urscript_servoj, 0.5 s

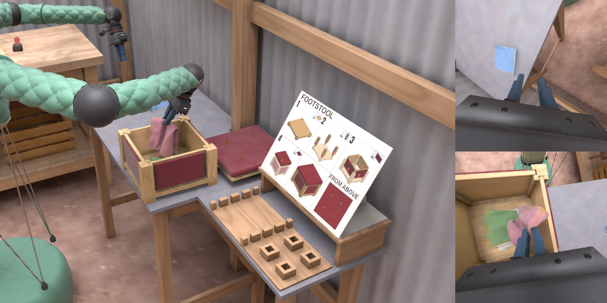R joints 96 65 -107 104 -63 87 33, 667 -389 202, -38 29 -88, 4 96 29, 8. L joints 62 62 -65 103 -82 77 45, 754 342 170, 0 -43 -90, -17 89 -42, 30. Torso joints 725. Base. Camera 44 -1941 1103, 42 74 -53, 87 -49 1
servoj([1.6796, 1.1402, -1.8660, 1.8070, -1.0981, 1.5141, 0.5766]) # right
rq_move(236) # right
servoj([1.0800, 1.0863, -1.1419, 1.7920, -1.4375, 1.3354, 0.7819]) # left
rq_move(186) # left
set_torso([0.725])
set_base([0.000, 0.000, 0.0000])

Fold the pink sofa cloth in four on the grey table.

servoj([1.7434, 1.1664, -1.9146, 1.8597, -1.2317, 1.5216, 0.6483]) # right
rq_move(243) # right
set_base([0.000, 0.000, -0.0002])
